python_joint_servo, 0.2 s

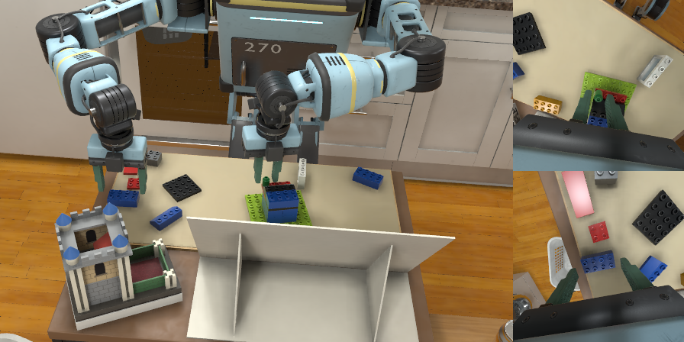R joints 107 53 -79 94 84 -93 -142, 542 -326 57, 0 0 -100, -3 100 0, 77. L joints 124 8 -97 83 99 -83 -92, 511 -21 89, 0 -3 -100, -24 97 -3, 26. Torso joints 402. Base. Camera 1503 -31 956, -76 -1 -65, -6 100 5
right.servo_j([1.872, 0.922, -1.381, 1.633, 1.465, -1.628, -2.472])
right.gripper.move(0.077)
left.servo_j([2.171, 0.145, -1.699, 1.443, 1.720, -1.452, -1.613])
left.gripper.move(0.026)
torso.move(0.402)
base.move(0.000, 0.000, 0.000)

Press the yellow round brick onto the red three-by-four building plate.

left.servo_j([2.201, 0.159, -1.670, 1.430, 1.745, -1.492, -1.606])
left.gripper.move(0.029)
